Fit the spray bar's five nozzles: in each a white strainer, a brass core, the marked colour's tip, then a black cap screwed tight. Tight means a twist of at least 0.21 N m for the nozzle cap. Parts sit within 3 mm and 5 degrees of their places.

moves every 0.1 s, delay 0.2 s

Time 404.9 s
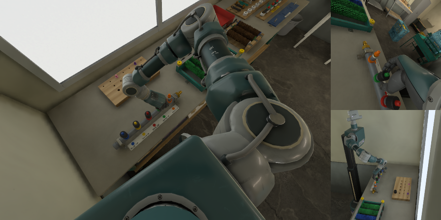C568 R494664324500600500600500491032t516522624i524569626m506569626r490540566l478540559e530567338 E466566

Rt500505500
Rt500506498i499493498m500495498
Rt501514496i499487497m500489496r500501498l501500498
Rt502522492i498482495m500484494r500500497
Rt502524492l501500497
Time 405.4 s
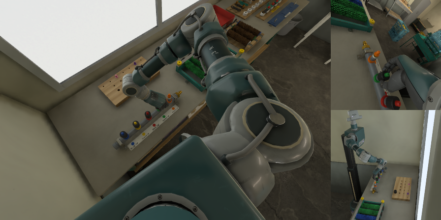C568 R494664324500600500600500491026t515526624i524567626m506568626r490540566l478540559e530567338 E466566

R499499499500505500500r500500497
R499499499500518500500m499487495r500500497l500500498
R499499498500532500500r500500497l500500498e512502500
R499499498500544500500r500500497l500500498
R499499498500551500500
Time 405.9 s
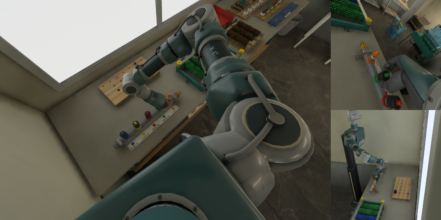C568 R494664324501600500596499474024t514527624i525565625m506566625r490540561l479540555e532568338 E466566

R499499498500554501500t504523492r500501497l500501498e531505498
R499499498500554501500
R499499498500553501500
R499499498500553501500t503524492r499501499l500501498e542501492
R499499499500554500500
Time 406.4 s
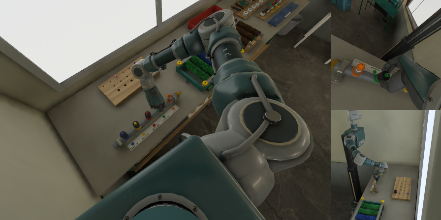C568 R494665323500600500526500403024t515526624i525565625m506565625r490541557l479541552e549571336 E466566

R500499499499554500500
R500499498500553501500r500501499e545494485
R500499498501550501500
R499498498500543501500
R499498498500536501500e522492490
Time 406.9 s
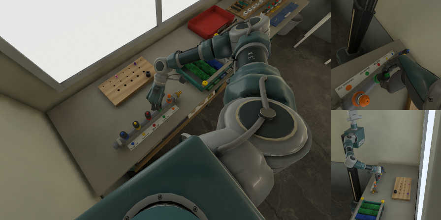C568 R493665323500600500441500419023t514526624i524564625m506565625r490542556l478541551e571569329 E466566

R499498498500529501500
R499499498500524500500
R499499498500521500500
R500499498500519500500
R500498498500517500500t505525492i497486496r500501500
